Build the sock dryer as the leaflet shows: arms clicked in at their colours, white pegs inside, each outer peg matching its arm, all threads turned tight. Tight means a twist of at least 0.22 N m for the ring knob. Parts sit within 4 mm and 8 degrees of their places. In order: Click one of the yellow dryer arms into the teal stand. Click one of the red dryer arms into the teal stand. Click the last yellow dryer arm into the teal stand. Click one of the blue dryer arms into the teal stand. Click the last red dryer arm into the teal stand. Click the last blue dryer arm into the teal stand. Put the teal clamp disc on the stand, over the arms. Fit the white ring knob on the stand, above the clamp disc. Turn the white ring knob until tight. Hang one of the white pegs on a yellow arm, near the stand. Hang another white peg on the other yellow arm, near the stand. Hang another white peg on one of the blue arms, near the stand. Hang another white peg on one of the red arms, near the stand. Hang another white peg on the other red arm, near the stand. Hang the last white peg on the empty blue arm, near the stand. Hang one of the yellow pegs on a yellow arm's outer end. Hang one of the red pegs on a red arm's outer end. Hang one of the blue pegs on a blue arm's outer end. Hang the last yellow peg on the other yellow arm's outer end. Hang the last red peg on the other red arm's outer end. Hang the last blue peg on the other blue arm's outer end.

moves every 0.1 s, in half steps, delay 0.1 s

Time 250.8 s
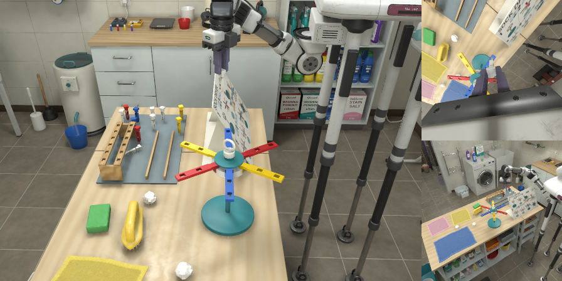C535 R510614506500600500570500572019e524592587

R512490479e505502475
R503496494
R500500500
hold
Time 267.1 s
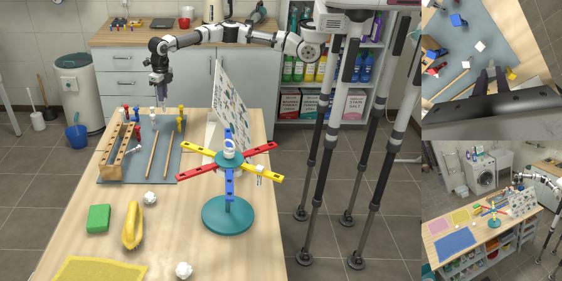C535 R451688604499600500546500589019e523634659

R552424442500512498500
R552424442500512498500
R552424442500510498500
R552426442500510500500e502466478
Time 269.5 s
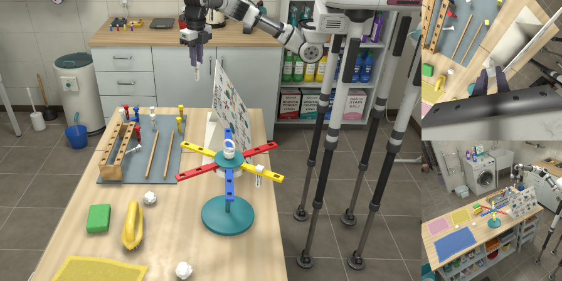C535 R489632562500600501569500573019e528603638

B500502501
B500508505
B499517509
B499525514
B499532518
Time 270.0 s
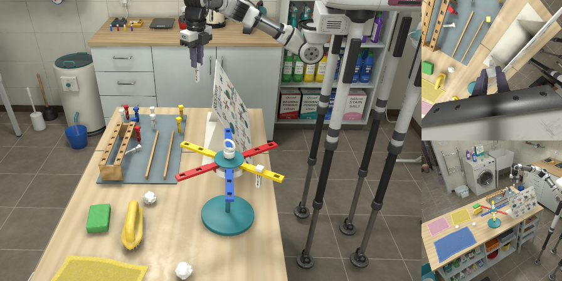C535 R489632557500600500568500574019e527603633

B498535520
B498537520
B498535520
B499532518
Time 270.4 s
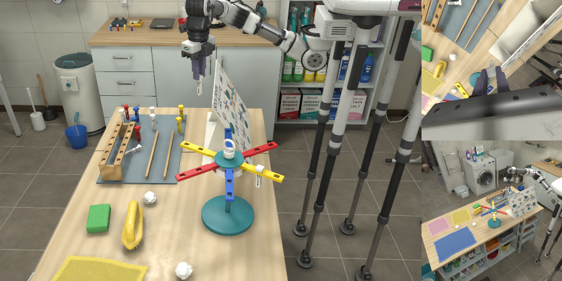C535 R492632531500600501563500577019e525603610

B499526515
B499519511
B499511507
B501506503
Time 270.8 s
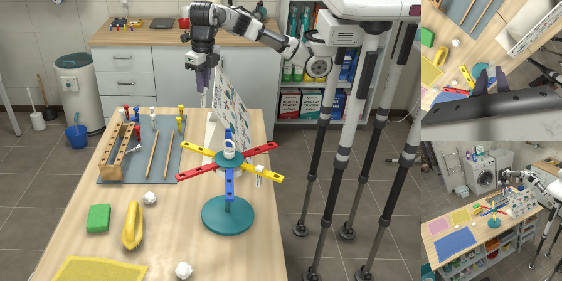C535 R495632511500600501560499580019e525603592

B505508505
B511517511
B515527517
B517533520
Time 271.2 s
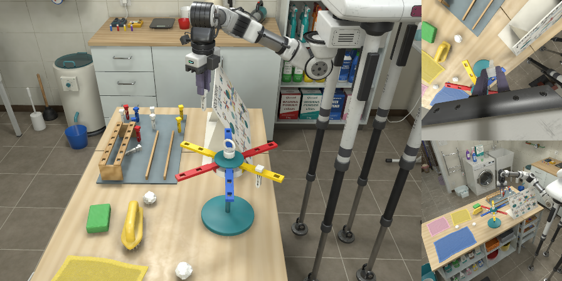C535 R495632505500600500558500581019e523603585

B517533520
B515529517
B512521513
B506511507
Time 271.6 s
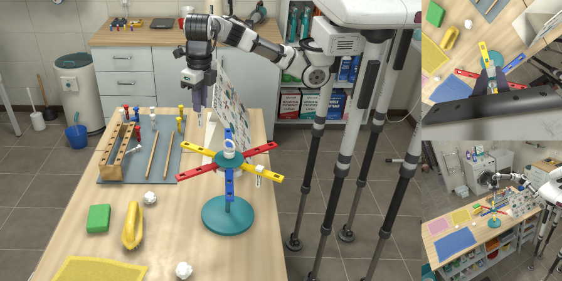C535 R493632480500600501553499585019e516603563

hold
R503496506498502500500
hold
hold
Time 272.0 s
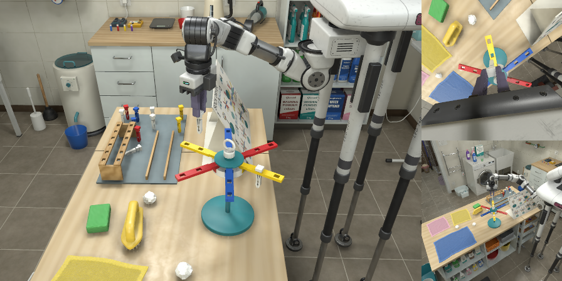C535 R493632476500600500553500585019e515603558

hold
hold
hold
hold
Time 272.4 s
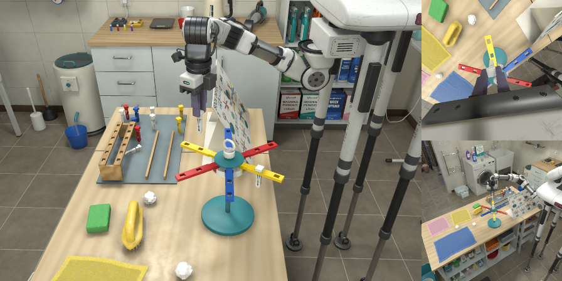C535 R493632476500600500553500585019e515603558

R500502500
R500508500
R500520500
R500540498
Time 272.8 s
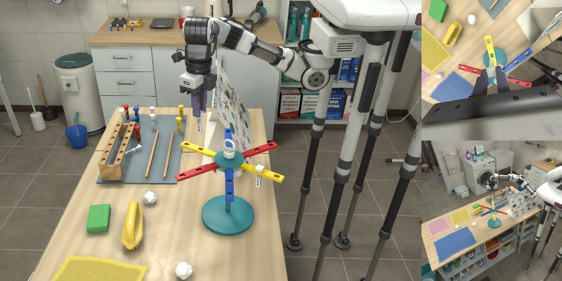C535 R493633476500600500553500585019e515603559

R498552498
R500546498500498498500
R500530500
R500514500
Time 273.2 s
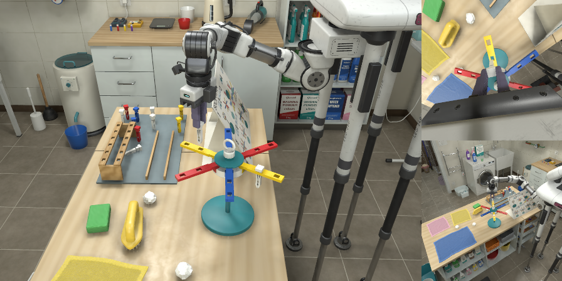C535 R493642475500600500552500585019e513607560

hold
R500500500
hold
hold
R500508502498500500500
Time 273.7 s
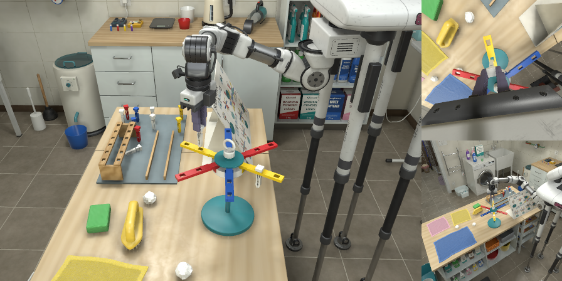C535 R493644476500600500552500585019e512608561

R500514504
R500520504498500498500
R500526502
R500536500
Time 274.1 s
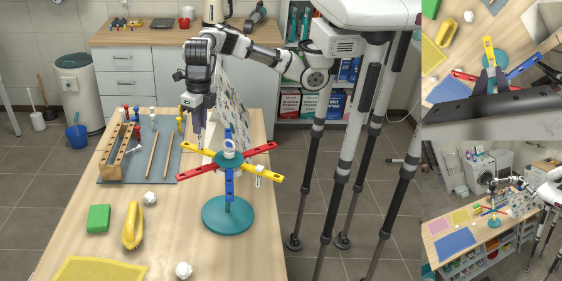C535 R493647476501600499552501585019e511609563

R500544500
R500550500
R500552500
R500542500
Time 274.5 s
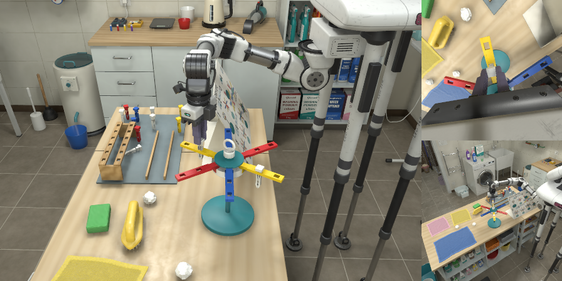C535 R493657476501600499552501585019e510614564

R498528500
R498514500
hold
hold
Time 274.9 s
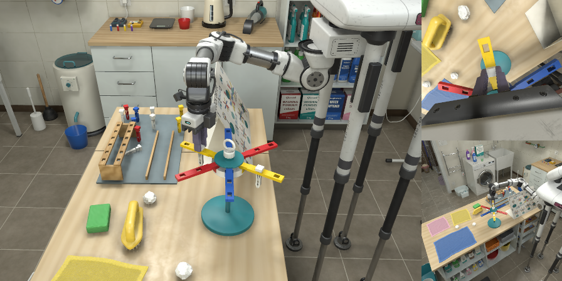C535 R493662476501600498552501585019e509616565

R498502500500500502511
hold
hold
hold
R502494500
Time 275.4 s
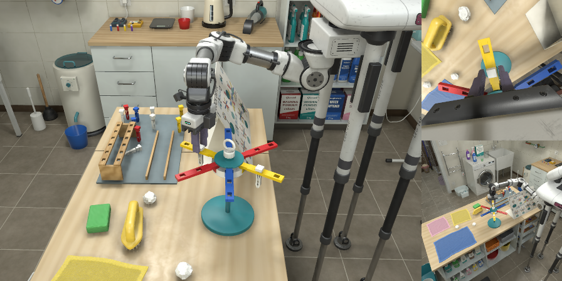C535 R493663476501600499552501585030e509616565

R502486500
R500472500
R500454500
R500444500
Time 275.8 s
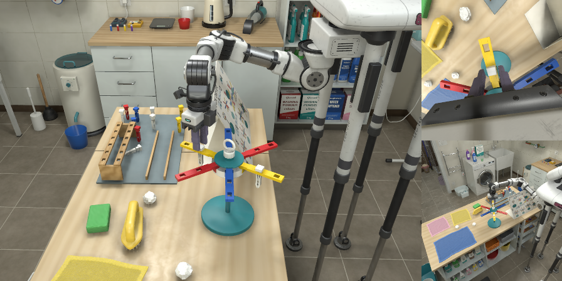C535 R493659476500600498552501585030e509615565

R500440500
R500448500
R500466500
R500482500
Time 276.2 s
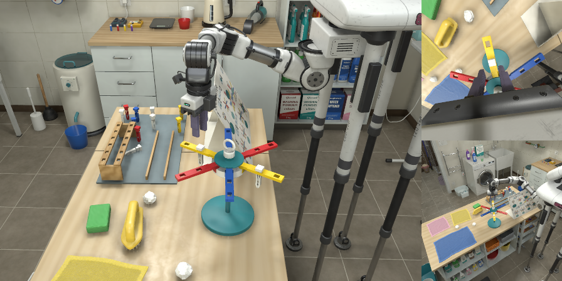C535 R493647476500600498552501585030e512609563

hold
hold
hold
B498497502
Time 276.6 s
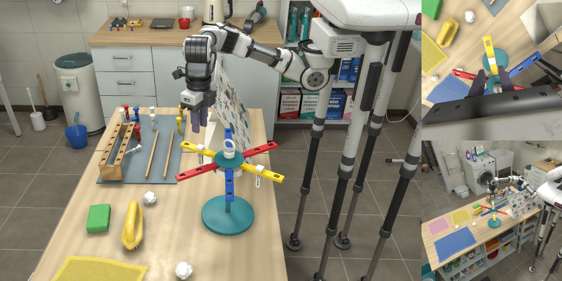C535 R493645476500600499552501585030e512608563

B494490508
B488481515
R502496504 B483472521
B480468524
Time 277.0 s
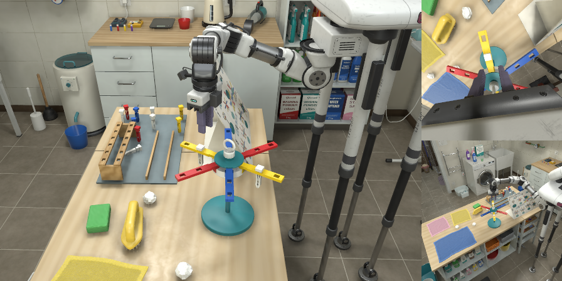C535 R499645477501600499550501587030e515608564

B481468524
B484473520
B489482514
B495492507
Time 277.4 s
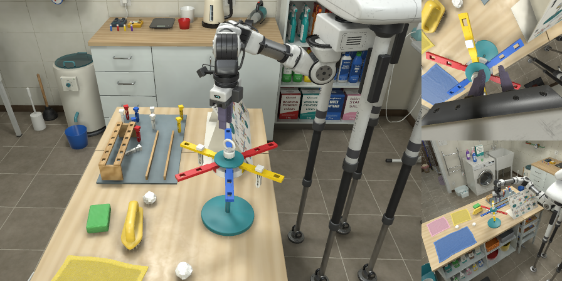C535 R512645481500600498544501590030e522608568

B499497503
B499496503
B497491505
B495485509
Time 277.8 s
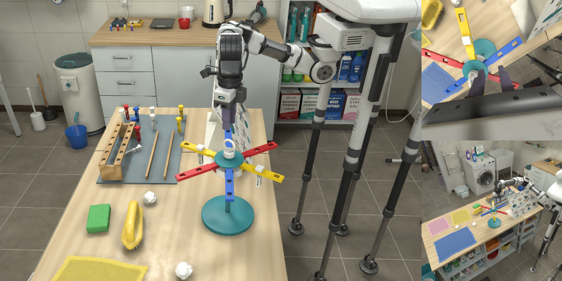C535 R514645480501600499543501591030e524608569

B494480512
B493476514
B492472516
B491469519
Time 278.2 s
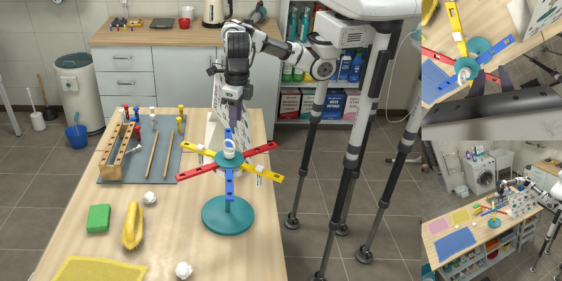C535 R520645484501600499539501592030e526608572

B490466521
B490464522
B489461523
B489459525
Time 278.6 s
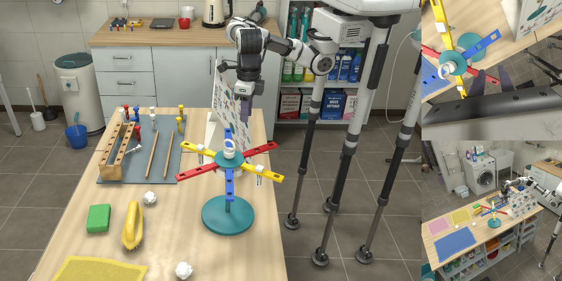C535 R529645491501600499533501594030e529608579

B488458526
B488457526
B488456526
B488456527
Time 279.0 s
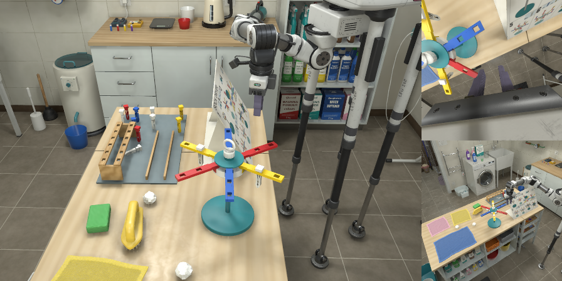C535 R539645500501600499526501597030e532608587

B488456527
B488457526
B488459525
B489461524
